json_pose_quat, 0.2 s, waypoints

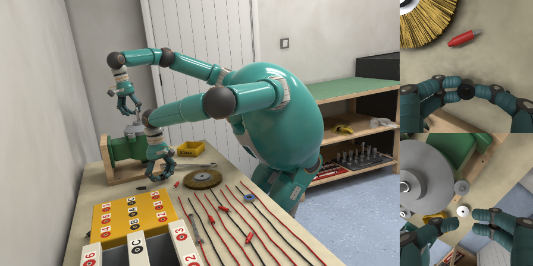R 581 -96 1021, -11 3 -99, 62 -78 -9, 17, tips 0 -18 130, 12 15 131, -12 16 131. L 528 169 816, 0 0 -100, 86 51 0, 14, tips 0 18 129, 12 -14 131, -12 -13 130. Base. Camera 631 1170 1282, -25 -92 -29, -95 29 -12
{"right": {"position": [0.581, -0.096, 1.021], "rotation": [0.033, -0.942, -0.330, 0.045], "gripper": 0.017, "thumb": [0.000, -0.018, 0.130], "index": [0.012, 0.015, 0.131], "middle": [-0.012, 0.016, 0.131]}, "left": {"position": [0.528, 0.169, 0.816], "rotation": [0.000, 0.497, 0.868, -0.001], "gripper": 0.014, "thumb": [0.000, 0.018, 0.129], "index": [0.012, -0.014, 0.131], "middle": [-0.012, -0.013, 0.130]}, "base": [0.000, 0.000, 0.000]}

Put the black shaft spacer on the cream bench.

{"right": {"position": [0.591, -0.079, 1.018], "rotation": [0.048, -0.991, -0.122, 0.039], "gripper": 0.014, "thumb": [0.000, -0.016, 0.130], "index": [0.012, 0.015, 0.130], "middle": [-0.012, 0.016, 0.130]}, "left": {"gripper": 0.000, "thumb": [0.000, 0.012, 0.126], "index": [0.012, -0.007, 0.127], "middle": [-0.012, -0.007, 0.127]}}
